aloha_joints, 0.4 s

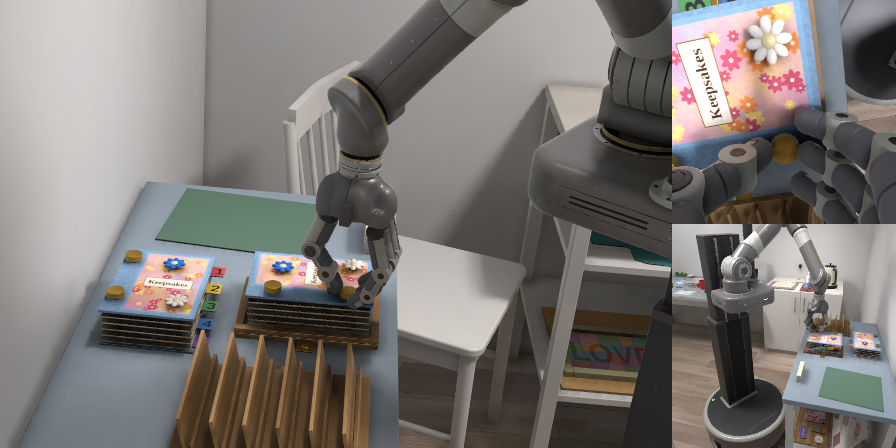R joints -95 48 -53 127 53 47 141, 332 317 93, 0 0 -100, -93 -36 0, 19, tips 0 -21 175, 30 17 177, 0 21 178, -30 17 177. Torso joints 831. Base. Camera -428 1441 866, 51 -73 -45, -79 -60 7
[-1.666, 0.832, -0.920, 2.213, 0.930, 0.818, 2.469, 0.12, 0.000, -0.021, 0.175, 0.030, 0.017, 0.177, 0.000, 0.021, 0.178, -0.030, 0.017, 0.177, 0.831, 0.000, 0.000, 0.000]

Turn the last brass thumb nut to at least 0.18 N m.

[-1.664, 0.832, -0.917, 2.213, 0.929, 0.817, 2.465, 0.14, 0.000, -0.023, 0.175, 0.030, 0.018, 0.177, 0.000, 0.023, 0.179, -0.030, 0.019, 0.177, 0.830, 0.000, 0.000, 0.000]
